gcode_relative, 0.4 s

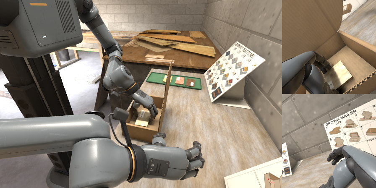R 605 -208 154, 20 86 -47, 98 -22 0, 70, tips 17 4 124, 28 90 125, 6 90 125, -16 90 121. L 462 6 22, 2 0 -100, -100 2 -2, 51, tips 16 -9 123, 26 -77 124, 6 -76 125, -13 -42 57. Base. Camera 572 -460 454, -22 82 -53, 96 26 0

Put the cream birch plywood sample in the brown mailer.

T1 G91 G1 X0.0 Y0.0 Z0.0 A0.0 B0.0 C0.0 S69.7
T2 G91 G1 X-1.1 Y0.2 Z-5.7 A0.0 B0.0 C0.0 S36.1
